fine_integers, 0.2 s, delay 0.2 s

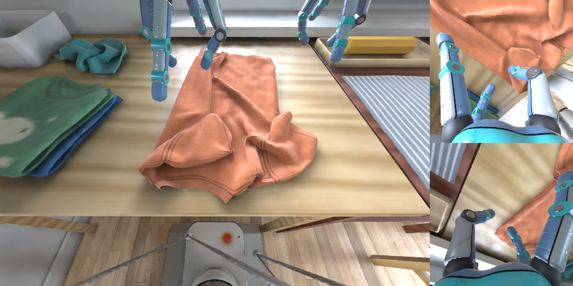R 492 -207 101, -1 0 -100, 16 99 0, 34, tips 0 -24 123, 96 0 108, 0 24 123, -94 0 111. L 377 40 120, -1 -3 -100, -20 -98 3, 37, tips 0 25 124, 90 0 114, 0 -25 124, -96 0 109. Base. Head 0 56. Camera 149 0 239, 56 0 -83, 0 -100 0
49178,-20659,10101,-2551,-31225,-8,3442,0,-2402,12316,9602,0,10828,0,2380,12340,-9381,0,11070,37708,4015,12017,30986,-3109,-159,3720,0,2518,12362,8994,0,11387,0,-2542,12354,-9609,0,10872,0,0,0,16,9768

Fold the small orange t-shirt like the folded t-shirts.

52265,-18848,9266,-2274,-31286,-25,3462,0,-2396,12319,9563,0,10861,0,2402,12268,-9595,0,10852,34254,-2525,11185,30584,-4585,-316,3725,0,2526,12361,9379,0,11040,0,-2509,12347,-9604,0,10881,-21,0,0,16,9764
